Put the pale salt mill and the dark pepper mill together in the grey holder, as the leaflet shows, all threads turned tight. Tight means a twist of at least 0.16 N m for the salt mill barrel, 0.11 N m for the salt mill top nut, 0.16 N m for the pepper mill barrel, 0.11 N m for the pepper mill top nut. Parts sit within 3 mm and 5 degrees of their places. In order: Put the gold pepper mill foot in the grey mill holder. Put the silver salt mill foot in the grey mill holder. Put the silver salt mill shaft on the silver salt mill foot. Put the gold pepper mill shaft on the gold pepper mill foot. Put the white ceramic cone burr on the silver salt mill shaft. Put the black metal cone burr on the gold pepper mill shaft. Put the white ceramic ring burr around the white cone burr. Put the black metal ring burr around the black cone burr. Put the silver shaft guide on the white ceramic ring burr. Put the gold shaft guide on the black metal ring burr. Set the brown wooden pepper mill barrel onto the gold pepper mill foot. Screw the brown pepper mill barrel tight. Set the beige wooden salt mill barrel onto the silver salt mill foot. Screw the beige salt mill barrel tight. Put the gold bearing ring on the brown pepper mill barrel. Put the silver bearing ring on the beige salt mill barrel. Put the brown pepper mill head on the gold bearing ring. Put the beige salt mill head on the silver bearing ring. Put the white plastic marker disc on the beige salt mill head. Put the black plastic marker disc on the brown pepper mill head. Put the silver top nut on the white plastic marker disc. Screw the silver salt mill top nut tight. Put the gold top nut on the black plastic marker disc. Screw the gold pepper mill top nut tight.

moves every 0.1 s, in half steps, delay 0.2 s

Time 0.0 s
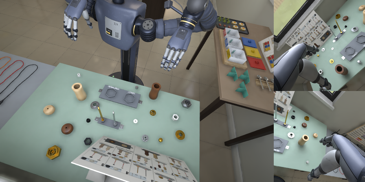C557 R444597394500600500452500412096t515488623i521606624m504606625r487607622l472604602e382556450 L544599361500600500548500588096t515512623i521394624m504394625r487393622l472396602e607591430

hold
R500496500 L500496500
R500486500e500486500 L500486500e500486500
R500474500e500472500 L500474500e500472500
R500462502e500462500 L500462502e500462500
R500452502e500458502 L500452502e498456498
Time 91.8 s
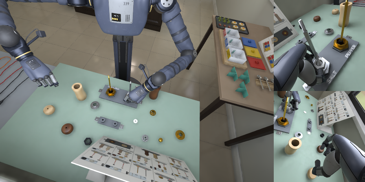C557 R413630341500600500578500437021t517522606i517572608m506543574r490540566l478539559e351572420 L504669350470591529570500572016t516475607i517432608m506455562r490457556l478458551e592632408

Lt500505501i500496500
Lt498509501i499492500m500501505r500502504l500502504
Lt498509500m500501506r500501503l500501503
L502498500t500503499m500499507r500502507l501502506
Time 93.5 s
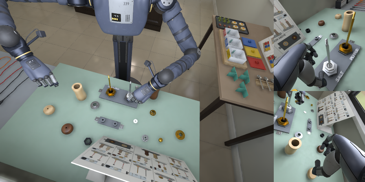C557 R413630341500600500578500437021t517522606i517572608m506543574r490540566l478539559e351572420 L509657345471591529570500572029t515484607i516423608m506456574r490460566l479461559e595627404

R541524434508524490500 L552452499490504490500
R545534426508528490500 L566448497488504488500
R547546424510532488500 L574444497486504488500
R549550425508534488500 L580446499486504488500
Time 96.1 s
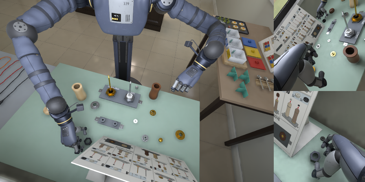C557 R453671286541591501503500400030t516516607i516578608m506544574r490540566l478539559e395586367 L563629343500600500575500566029t515484607i516423608m506456574r490460566l479461559e621596424

R508518500t500501500i500499500m501500500r501500500l500500501
R504512500t500503500i500497500m501500499r500500499l500500499
Rt500499501i500501501m500500501r500500501l500500501
hold
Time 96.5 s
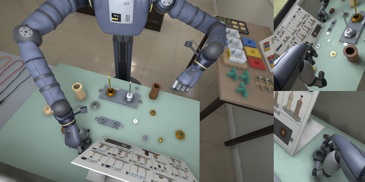C557 R455676286541591502503500400025t516520606i516574607m506544573r490540565l478539559e398590367 L563629343500600500575500566029t515484607i516423608m506456574r490460566l479461559e621596424

Rm500500502
Rm500500502
Rt501505500i501495500m500500501
hold
Ri501495500
Ri500495500
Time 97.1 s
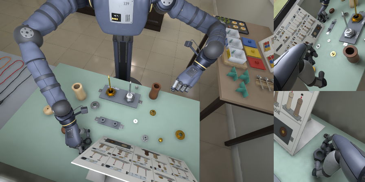C557 R455676286541591501503500400025t516519607i517574608m506543574r490540566l478539560e398590367 L563629343500600500576500566029t515484607i516423608m506456574r490460566l479461559e621596424

Rt499496500i500495500
Ri500495500
Rt500501499i500499499
Rt501506498i501497498m500500498r500500498l501500498
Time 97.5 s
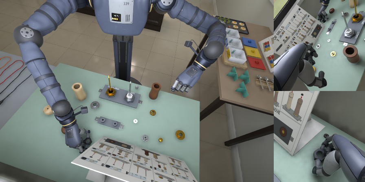C557 R455676286541591501503500400018t517523607i517568608m506543574r490540566l478539560e398590367 L563629343500600500575500566029t515484607i516423608m506456574r490460566l479461559e621596424

Rt501509498i501495497m500500497r500500497
Ri501494497m500500497l501501497
Rt500508498i501492497m500500497r500500497
Rm500500497r500500497l501500498
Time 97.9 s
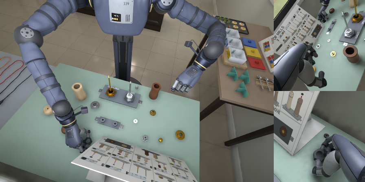C557 R455677286541591502503500400017t517523606i518566607m506543572r490540564l479539558e398590367 L563629343500600500575500566029t515484607i516423608m506456574r490460566l479461559e621596424

Rm500500497l500500498
Rm500500497r500500497l500500498
hold
R500494500m500500497r500501497l500501498
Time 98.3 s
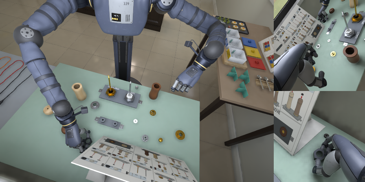C557 R455677286541591501503500400016t517524607i517567608m506543568r490540561l479540555e398590367 L563629343500600500575500566029t515484607i516423608m506456574r490460566l479461559e621596424

R502482502
R504466512500492500500
R508454528500480500500m500501498r500501498l500501498
R512446542500470500500
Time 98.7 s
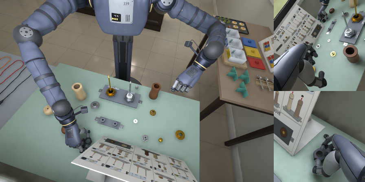C557 R455675286541591501503500400016t517524607i517567608m506543565r490541558l478541553e398589367 L563630343500600501575500566029t515484607i516423608m506456574r490460566l479461559e621596424

R515440552500464500500
R517438560500462500500m500501499r499501499
R517440562500462500500
R519442564500460500500
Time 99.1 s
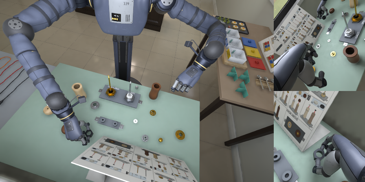C557 R457664294539592509522500403016t517524607i517567608m506544563r490541556l478542551e389585370 L563629343500600501575500566029t515484607i516423608m506456574r490460566l479461559e621596424

R521444564502460498500e470490522
R521446566502462498500
R519448566502462500500
R521450568502460500500
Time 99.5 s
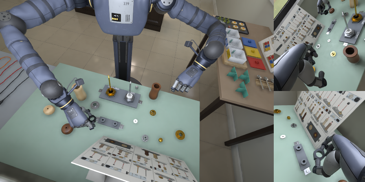C557 R461652308535592519549500413017t517524607i517567608m506545563r490542556l478542551e381583375 L563629343500600501575500566029t515484607i516423608m506456574r490460566l479461559e621596424

R521450568502460500500
R521452570500462500500
R521452570500462500500e494484504
R523454572502460500500e496484502
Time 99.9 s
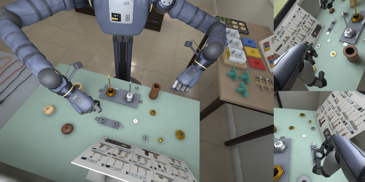C557 R465641323528592529571500430017t517524607i517567608m506545563r490542556l478542551e377581378 L563629343500600501575500566029t515484607i516423608m506456574r490460566l479461559e621596424

R523456572502462500500e502488498
R521462570502464500500e502492498
R519470564502466500500e504490496
R517482556502472500500e506494494
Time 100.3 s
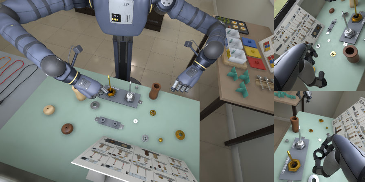C557 R470632338519592535588500452017t517524607i517567608m506545563r490542556l478542551e376578379 L563629343500600501575500566029t515484607i516423608m506456574r490460566l479461559e621597424

R514488542502480500500
R510496528502488500500
hold
hold
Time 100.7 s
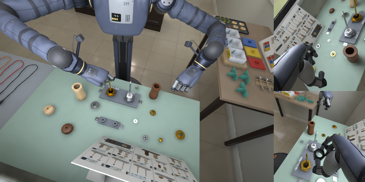C557 R473627350511592539596501471017t517524607i517567608m506545563r490542556l478542551e377576378 L563630343500600501575500566029t515484607i516423608m506456574r490460566l479461559e621596424

hold
R504504518500498500500
R510508536
R510514536502498500500
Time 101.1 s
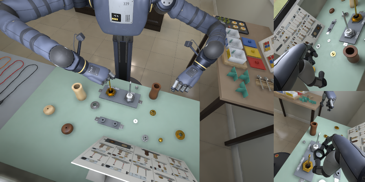C557 R473627352510591539596501473017t517524607i517567608m506545563r490542556l478542551e377576378 L563629343500600500575500566029t515484607i516423608m506456574r490460566l479461559e621596424

R508518526502496500500
R504522514
R502526504
R500528498
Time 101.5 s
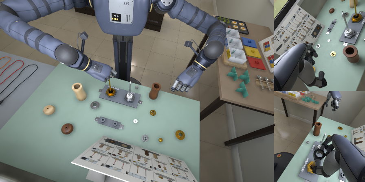C557 R475630358509591540597501475017t517524607i517567608m506545563r490542556l478542551e377578379 L563629343500600500575500566029t515484607i516423608m506456574r490460566l479461559e621596424

R500532498t499507497r500501500
R500542500e506512496
R500554502
R500564500
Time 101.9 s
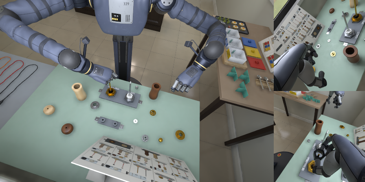C557 R475636358509591540597501476017t517524607i517567608m506545563r490542556l478542551e377581378 L563629343500600501575500566029t515484607i516423608m506456574r490460566l479461559e621596424

R498572500
R498574500
R500570500
R500560502e510524498
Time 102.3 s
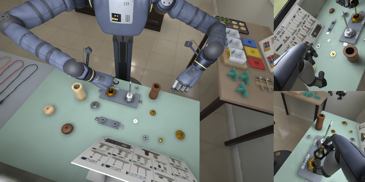C557 R475649359509591541597501476017t516525607i517567608m506545563r490543556l478542551e379587378 L563629343500600500575500566029t515484607i516423608m506456574r490460566l479461559e621596424

R500550500
R500536500
R500524500
R498514500
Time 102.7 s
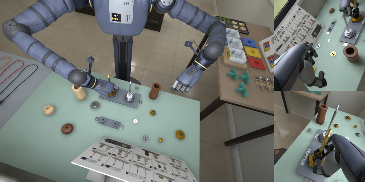C557 R475663359509591541597501476017t516525607i517567608m506545563r490543556l478542551e381593378 L563629343500600500575500566029t515484607i516423608m506456574r490460566l479461559e621596424

R500512500
R500510500
R500506500
R500504500
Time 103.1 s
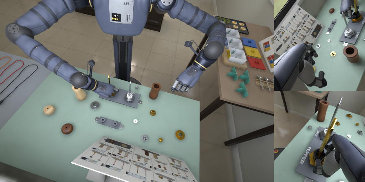C557 R475667359509591540597501476017t516525607i517567608m506545563r490543556l478542551e382595378 L563629343500600501575500566029t515484607i516423608m506456574r490460566l479461559e621596424

R500504500
R500504500
hold
hold
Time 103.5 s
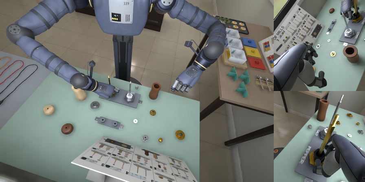C557 R475668359509591540597501476017t516525607i517567608m506545563r490543556l478542551e382596378 L563629343500600500575500566029t515484607i516423608m506456574r490460566l479461559e621596424

hold
R500502500
R498504500
hold
R500502500
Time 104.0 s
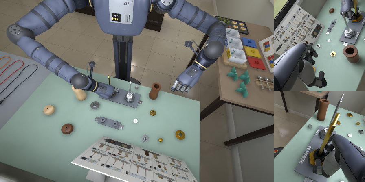C557 R475669359509591540597501476017t516525607i517567608m506545563r490543556l478542551e382597378 L563629343500600500575500566029t515484607i516423608m506456574r490460566l479461559e621596424

R500500500
hold
Rt500505498i501493498
R500500500500502500500t500502499i500498499
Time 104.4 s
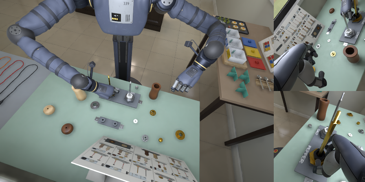C557 R475669359509591540597501476017t516525607i517567608m506545563r490543556l478542551e382597378 L563629343500600500575500566029t515484607i516423608m506456574r490460566l479461559e621596424

Rt500499500i500501500
Rt500497500i500502500
Rt500496501i500503500
Rt499495501i499504500
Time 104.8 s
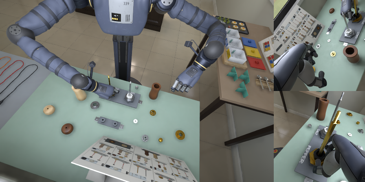C557 R475669359509591540597501475018t516524607i517568608m506545563r490543556l478542551e382597378 L563629343500600500575500566029t515484607i516423608m506456574r490460566l479461559e621596424

Rt498491501i499509499m500499505r500499502l501498502
Rt499493499i499507499m500498507r500498506l500499503
R500498500t500497499m500499508r500499504l501498506
R498490494t501501499m500500506r500499503
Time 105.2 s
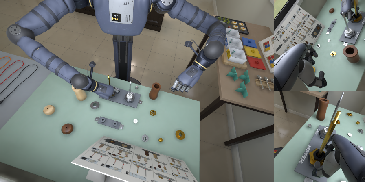C557 R475669359509591540597501475028t515517608i516575608m506544565r490542557l478541552e382597378 L563629343500600500575500566029t515484607i516423608m506456574r490460566l479461559e621596424

R496478488m500500505r500500502l500500503
R494464480l500500502
R494456474500498500500r500500502l500500502
R494456472r500500502l501499502
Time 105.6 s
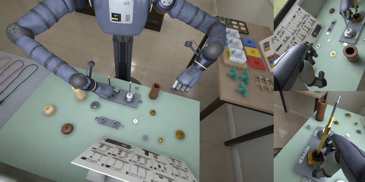C557 R475666357510591540597501475030t515516607i516578607m506544573r490541562l478540557e382596378 L563629343500600500575500566029t515484607i516423608m506456574r490460566l479461559e621596424

R496464478r500500502e500478494
R496478488r500500502
hold
hold
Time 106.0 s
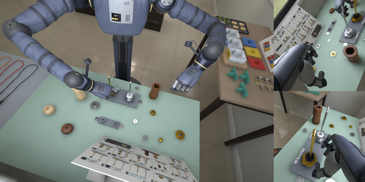C557 R474657351509591540597501476030t515516607i516578607m506543574r490541564l479539559e382592377 L563629343500600500575500566029t515484607i516423608m506456574r490460566l479461559e621596424

Rr500499501
R498498500 L498500498t501497500i501504500
R486486498496504502500 L490500484502496502500t500498500i500502499
R472468496492508502500 L480504468504490504500t501495499i501505498m500500498r500500498l500500498
R452456493490512502500 L471514452506484506500t500498500i500501500m500500501r500500501l500500501
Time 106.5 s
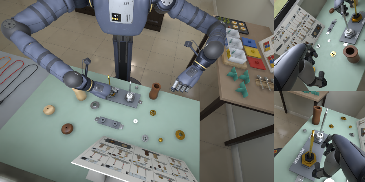C557 R473657351509591540597501476030t515516607i516578607m506543574r490540566l479539559e381591377 L563630342500600501575500566027t516483607i516424608m506456574r490460566l479461559e621596424

R436450491486514504500 L465524440508480508500t500497499i500503500m500500499r500500499l500500499
R422446489484516506500 L461536432508476510500t501500500i500500501m500500501r500500501l500500501
R414444489484518506500e441456563 L459546428508474512500t500499500i500502500
R410448489484520508500 L457552428508474512500t501501500i500499500
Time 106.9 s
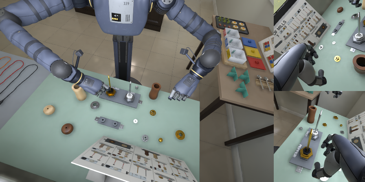C557 R462647349510595530594501466030t516516607i516578607m506543574r490540566l479539559e372585383 L556633331494600506566500575023t516479606i517427607m506456574r490460565l479461559e615604414

R408452487484520508500 L459552428508474512500
R406456487484518508500 L459556430508472512500
R406460485484518508500 L459558430506472514500
R408466485486518510500 L459560432506472514500
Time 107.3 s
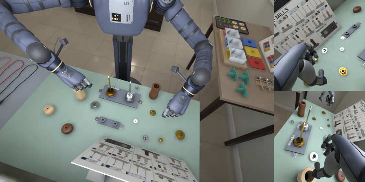C557 R442636346509598517588500453030t516516607i516578607m506543574r490540566l479539559e360577398 L547644316483598511551500586023t517480606i517427607m506456574r490460566l478461559e604613402

R412470487488516510500 L461562436504474514500
R422480489488514510500 L463562442504474514500
R434488489490512508500 L465560448502476512500
R450498493494510506500 L468552456502478510500
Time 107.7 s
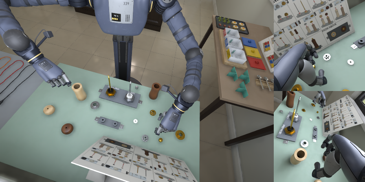C557 R423630342504600505582500442030t516516607i516578607m506543574r490540566l479539559e353575413 L538657302471595511534499594023t517480606i517427607m506456574r490460566l478461559e592620393

R466504496496508504500 L474546466500482510500
R482506496 L482536476500486508500
L488528486500490506500
L494514492500494502500
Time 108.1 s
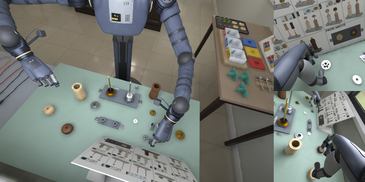C557 R413629341500600500577500437030t516516607i516578607m506543574r490540566l479539559e351575420 L531667293462592508520500598023t517480606i517427607m506456574r490460566l478461559e581624389

hold
hold
hold
L494512502t500497500i500504500
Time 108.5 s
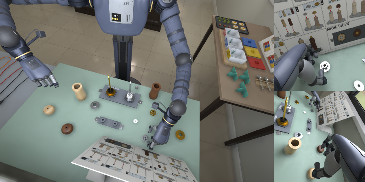C557 R413630341500600500577500437030t516516607i516578607m506543574r490540566l479539559e351575421 L530670291460591507516500599023t517480606i517427607m506456574r490460566l478461559e578626388

L490524502t500496500
L488530502t500495500i500504500
L488528502i500504500
L488522502
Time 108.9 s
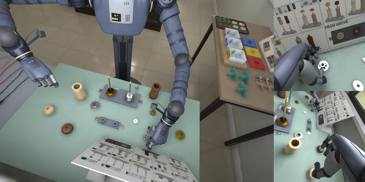C557 R413630341500600500577500437030t516516607i516578607m506543574r490540566l479539559e351575421 L528673292460591507516500599019t517477606i517430607m506456574r490460566l478461559e577627388

L492516502t500498500
L498510502t500501500i500501500
L500504502t500498499i501504499m500500499r500500499l500500499
Lt500501500i500501500m500501500r500500501l501500500
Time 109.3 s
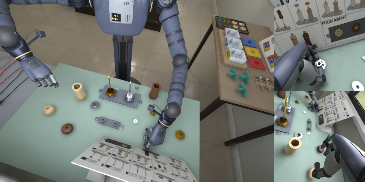C557 R413630341500600500577500437030t516516607i516578607m506543574r490540566l479539559e351575421 L526677292460591507516500599014t517474606i517433607m506456574r490460566l478461559e575628388

L500500500t500497499i500503499m500500499r500500499l501500499
Lt500497501i500503501m500500501r500500501l500500501
Lt500496501i500504501
Lt500496501i500504501
